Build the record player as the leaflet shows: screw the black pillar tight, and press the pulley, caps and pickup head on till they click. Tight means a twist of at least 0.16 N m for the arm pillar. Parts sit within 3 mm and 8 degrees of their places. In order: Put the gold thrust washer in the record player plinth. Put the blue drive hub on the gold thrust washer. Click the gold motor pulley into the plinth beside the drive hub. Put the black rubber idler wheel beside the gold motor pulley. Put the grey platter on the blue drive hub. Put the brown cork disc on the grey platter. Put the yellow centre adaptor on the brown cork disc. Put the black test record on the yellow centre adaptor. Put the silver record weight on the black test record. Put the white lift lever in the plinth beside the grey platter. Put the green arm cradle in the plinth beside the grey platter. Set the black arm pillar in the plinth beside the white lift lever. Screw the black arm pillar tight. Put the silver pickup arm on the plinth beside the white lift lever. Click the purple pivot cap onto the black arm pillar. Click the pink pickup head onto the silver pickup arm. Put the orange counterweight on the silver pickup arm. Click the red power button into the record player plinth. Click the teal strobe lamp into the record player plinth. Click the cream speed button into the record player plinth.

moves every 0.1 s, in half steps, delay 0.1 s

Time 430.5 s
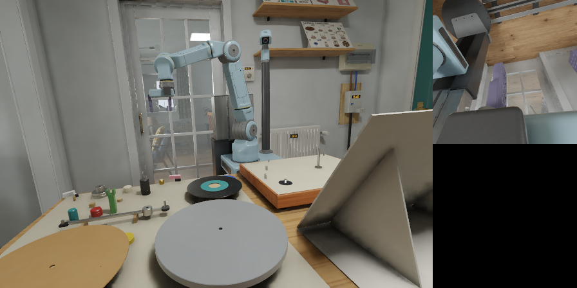C511 R446503483499600500402499480072e519437514

hold
R500496500
R500484500e500484500
R500468500e500466500
R500454500e500456500
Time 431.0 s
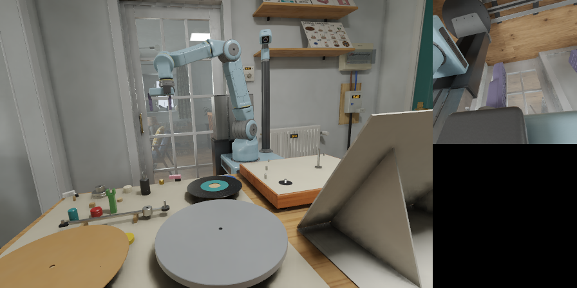C511 R446501483499600500402499479072e519436514

R500446500e501458502
R500450500e501458502
R500458500e500458500
R500462500e499458498
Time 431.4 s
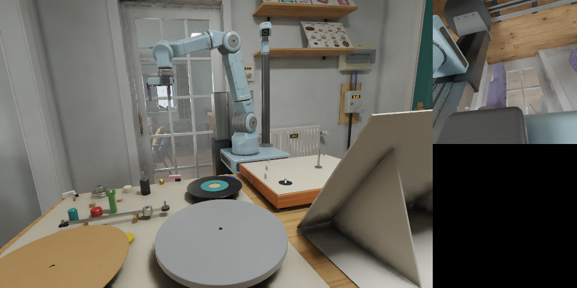C511 R446489483499600499402499480072e520424514

R500460500e500458500
R500458500e500458500
R500464500e499460498
R500476500e498462496
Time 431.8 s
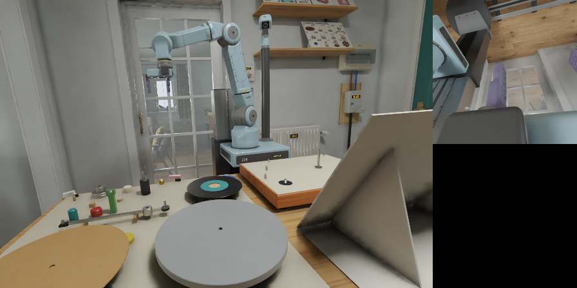C511 R446481483499600500402499480072e520417514

Re497480499
hold
hold
hold
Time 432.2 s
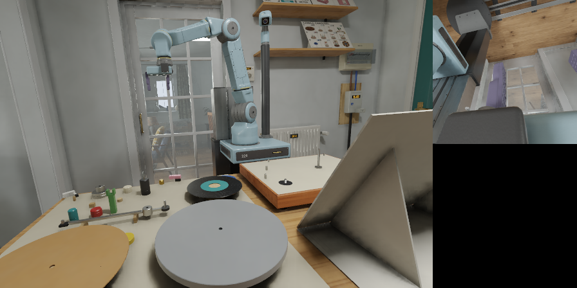C511 R446479483499600500402499480072e519413514

hold
R508520482500492500460
R516542461500484500460
R524562442500476500460
R527572435500472500468
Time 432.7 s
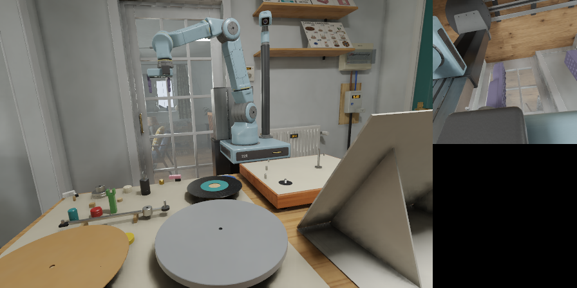C511 R448485477499600500404499472056e518414511

R528578428500470500500
R528578428500470500500
R527576430500470500500
R531578429498470501500
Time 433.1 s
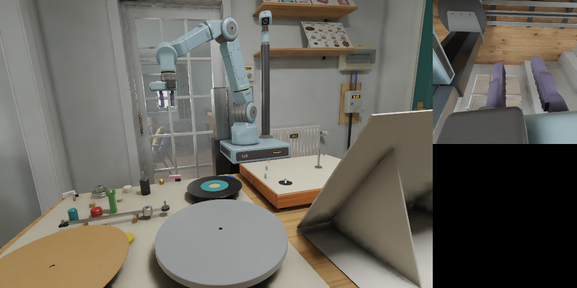C511 R454502462500600500413500451030e514417501

R528578428498470501500
R529578429500470500500
R529578429500470500500
R530578427498470501500
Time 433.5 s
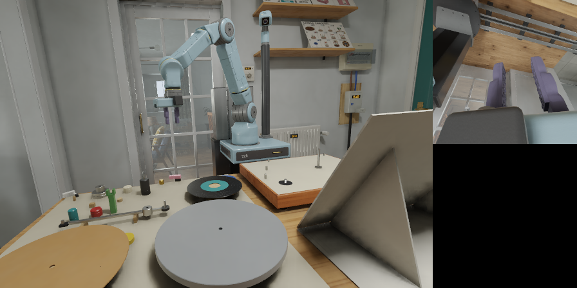C511 R460517448500600500425500434030e510421492

R529578429498470501500
R527578430500470500500
R528578428500470500500
R528576428498470501500
